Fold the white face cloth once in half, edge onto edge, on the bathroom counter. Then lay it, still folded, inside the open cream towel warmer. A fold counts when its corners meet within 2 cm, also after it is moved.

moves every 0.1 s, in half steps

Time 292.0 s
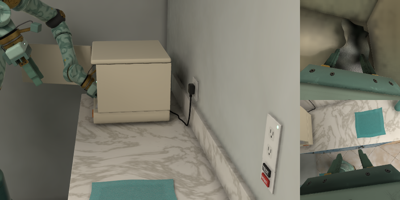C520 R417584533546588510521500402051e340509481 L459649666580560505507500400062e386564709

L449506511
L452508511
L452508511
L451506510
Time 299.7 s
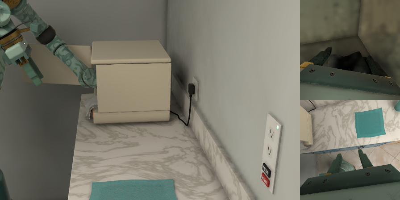C520 R417584534546588510521500402051e340509481 L481646666591541492481523405109e376581701

hold
L501506504
L506506508
L512508508
L516506510
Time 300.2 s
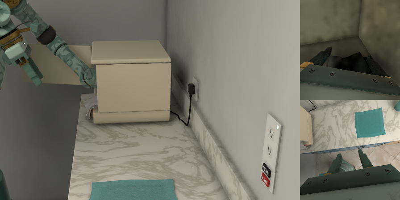C520 R417584534546588510521500402051e340509481 L482646667591541492481523405110e377581700

L519506510
L520506512
L520506512
L520508512
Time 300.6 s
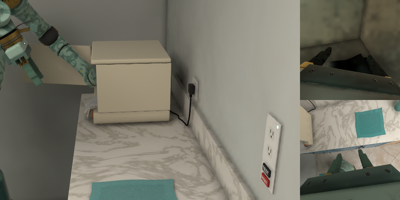C520 R417584534546588510521500402051e340509481 L487646668591541492481523405110e380582698

L513508510
hold
L498506504
hold
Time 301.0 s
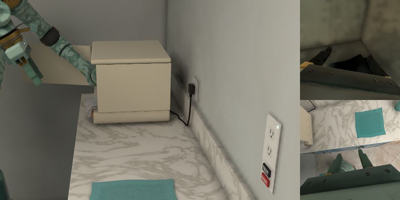C520 R417584534546588510521500402051e341509481 L490646669591541491481522404110e381582697

hold
hold
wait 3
L497486505
L498476510506500501500
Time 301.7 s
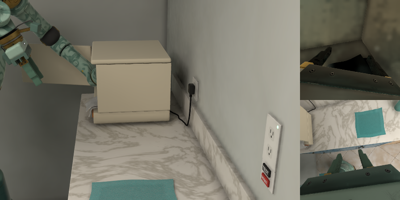C520 R417584534546588510521500402051e340509481 L490645669591541492481523405110e382581698

L507480521
L514490530
L514502530
L510510525
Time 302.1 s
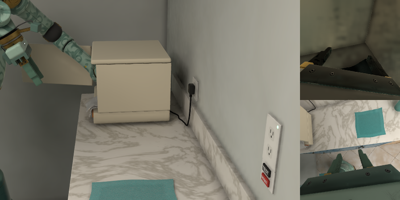C520 R417584534546588510521500402051e340509481 L493642673591541492481525405110e384578700

L504510515
hold
hold
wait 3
L494504502
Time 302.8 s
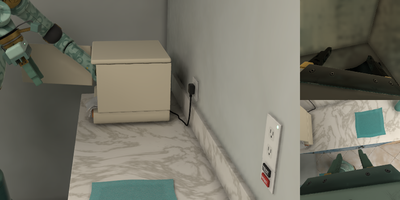C520 R418584534546588510521500402051e340509481 L494643675591542492481525405110e384579699

hold
hold
hold
L496504501
L496508501
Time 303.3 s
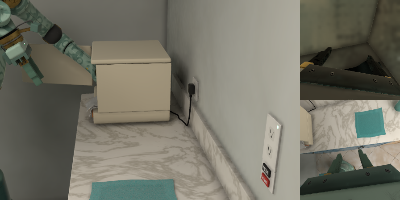C520 R418584534546588510521500402051e340509481 L494644675591541492481525405110e384580698

L496510501
L494508502
L494506502
L494508502
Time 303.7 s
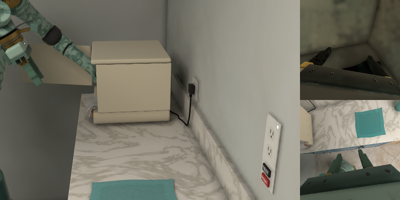C520 R417584534546588510521500402051e340509481 L494645675591541492481525405110e384581697

hold
L494506502
hold
hold
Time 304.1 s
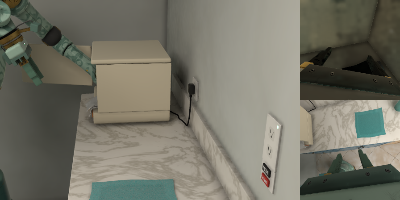C520 R417584534546588510521500402051e340509481 L494645675591541492481525405110e383582697

L494506502502500499500
L496506501
L494506499
L495508494
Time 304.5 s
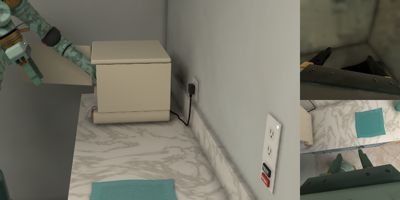C520 R417584534546588510521500402051e340509481 L494645674591541492481525405109e383582696

L494508489
L494506487
L493506485
L494508484
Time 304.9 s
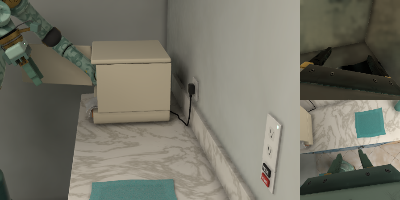C520 R417584534546588510521500402051e340509481 L494646671591540492481525405109e383582696

L493508482
L493506482
L494506487
L494508492
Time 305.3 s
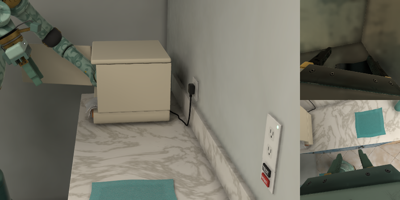C520 R417584534546588510521500402051e340509481 L494646667591540492481525405109e384583695

hold
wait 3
L495508504
L495508507
L493508511
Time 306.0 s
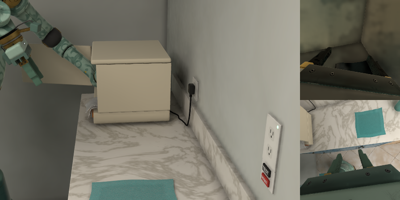C520 R417584534546588510521500402051e340509481 L494646667591540492481524405110e384583695

L491508518
L491508520
L491508523
R495502504 L492508522
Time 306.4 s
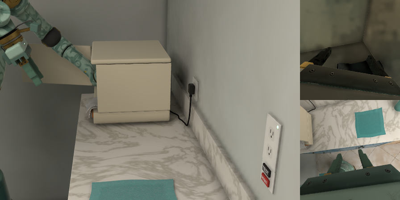C520 R417584534546588510521500402051e340509481 L493646670591540492481524405110e383583696

hold
hold
hold
hold
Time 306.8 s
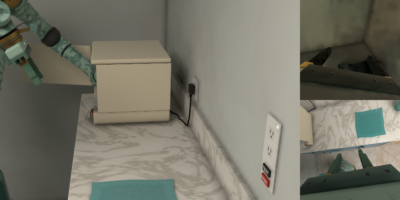C520 R417584534546588510521500402051e340509481 L493646671591540492481524405110e383582696

hold
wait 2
L494508502
L493508498
L492508491
